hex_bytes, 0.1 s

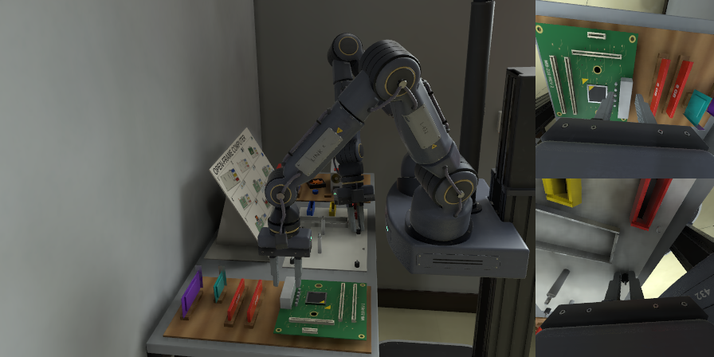R 231 664 1337, 6 94 -34, 98 0 19, 14. L 12 604 968, 1 100 0, -98 1 18, 38. Base. Camera 679, -2 35 94, 100 5 0

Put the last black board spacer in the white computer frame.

800800800800800800C35800800800800800800A79800800800
